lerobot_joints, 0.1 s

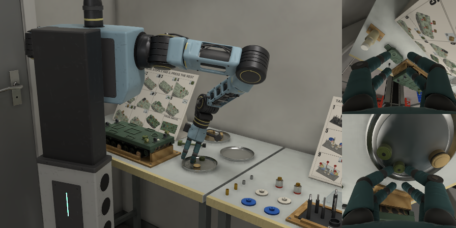R joints 68 87 -115 129 -107 45 29, 251 -260 805, -7 30 -95, -98 -21 0, 17, tips 18 -17 131, 19 17 131, -19 13 129, -19 -13 129. L joints 82 28 -79 54 -89 101 -42, 563 219 981, -22 -10 -97, 38 -93 0, 30, tips 19 23 131, 19 -23 131, -19 -23 131, -19 23 131. Torso joints 737. Base. Camera -1170 -738 1449, 89 34 -30, 36 -93 0
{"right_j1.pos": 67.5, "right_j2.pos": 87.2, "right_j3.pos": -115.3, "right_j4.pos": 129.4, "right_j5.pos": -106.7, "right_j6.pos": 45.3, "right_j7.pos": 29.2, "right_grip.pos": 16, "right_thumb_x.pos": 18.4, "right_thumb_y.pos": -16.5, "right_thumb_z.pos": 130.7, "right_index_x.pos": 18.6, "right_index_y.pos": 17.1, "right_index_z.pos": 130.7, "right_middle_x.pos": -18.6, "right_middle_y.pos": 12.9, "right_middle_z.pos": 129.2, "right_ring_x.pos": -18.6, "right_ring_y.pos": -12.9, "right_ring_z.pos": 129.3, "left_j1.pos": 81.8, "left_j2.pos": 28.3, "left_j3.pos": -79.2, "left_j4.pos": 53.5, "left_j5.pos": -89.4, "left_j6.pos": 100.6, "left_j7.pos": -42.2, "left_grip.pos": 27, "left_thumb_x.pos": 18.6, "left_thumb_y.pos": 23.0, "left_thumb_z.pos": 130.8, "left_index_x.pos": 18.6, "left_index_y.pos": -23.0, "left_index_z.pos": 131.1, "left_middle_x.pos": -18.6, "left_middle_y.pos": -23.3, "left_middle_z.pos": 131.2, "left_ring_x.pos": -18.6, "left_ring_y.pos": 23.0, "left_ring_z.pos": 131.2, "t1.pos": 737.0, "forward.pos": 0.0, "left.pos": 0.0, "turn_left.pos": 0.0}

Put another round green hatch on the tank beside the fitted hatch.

{"right_j1.pos": 67.6, "right_j2.pos": 87.3, "right_j3.pos": -115.2, "right_j4.pos": 129.4, "right_j5.pos": -106.6, "right_j6.pos": 45.4, "right_j7.pos": 29.1, "right_grip.pos": 2, "right_thumb_x.pos": 18.4, "right_thumb_y.pos": -12.0, "right_thumb_z.pos": 129.6, "right_index_x.pos": 18.6, "right_index_y.pos": 10.0, "right_index_z.pos": 128.9, "right_middle_x.pos": -18.6, "right_middle_y.pos": 9.9, "right_middle_z.pos": 128.2, "right_ring_x.pos": -18.6, "right_ring_y.pos": -10.8, "right_ring_z.pos": 128.6, "left_j1.pos": 81.9, "left_j2.pos": 28.2, "left_j3.pos": -79.2, "left_j4.pos": 53.5, "left_j5.pos": -89.4, "left_j6.pos": 100.6, "left_j7.pos": -42.2, "left_grip.pos": 26, "left_thumb_x.pos": 18.6, "left_thumb_y.pos": 22.3, "left_thumb_z.pos": 131.1, "left_index_x.pos": 18.6, "left_index_y.pos": -22.9, "left_index_z.pos": 131.6, "left_middle_x.pos": -18.6, "left_middle_y.pos": -23.4, "left_middle_z.pos": 131.3, "left_ring_x.pos": -18.6, "left_ring_y.pos": 23.5, "left_ring_z.pos": 131.2, "t1.pos": 736.8, "forward.pos": 0.1, "left.pos": 0.0, "turn_left.pos": 0.0}
